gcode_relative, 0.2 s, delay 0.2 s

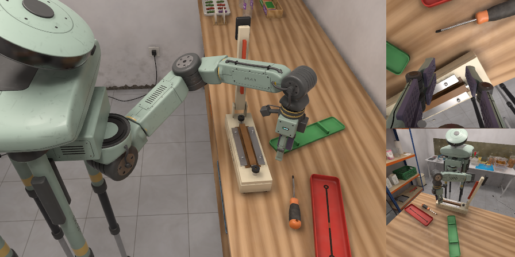R 729 35 144, 0 0 -100, -51 -86 0, 46. Base. Camera 438 -662 889, 2 73 -68, 100 -4 -1

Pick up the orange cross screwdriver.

G91 G1 X14.1 Y-10.4 Z-0.9 A0.1 B-0.3 C-22.1 S45.6
